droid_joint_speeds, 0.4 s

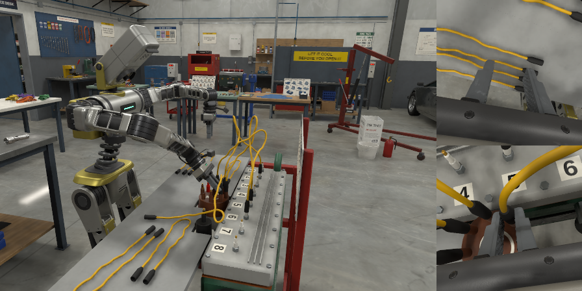R joints 90 16 -118 100 -142 65 -75, 522 -34 84, 67 2 -74, 2 -100 -1, 16. L joints 111 80 -109 117 94 -90 42, 360 359 195, 1 -1 -100, 11 -99 1, 40. Torso joints 468. Base. Camera 830 -1159 610, -26 92 -28, 96 27 2

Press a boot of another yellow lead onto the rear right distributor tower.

[-0.04, -0.01, -0.02, -0.03, -0.04, -0.02, 0.02, 1.00, 0.00, -0.01, 0.00, -0.01, 0.00, 0.00, 0.00, 0.64, -0.001, 0.000, 0.000, 0.000]
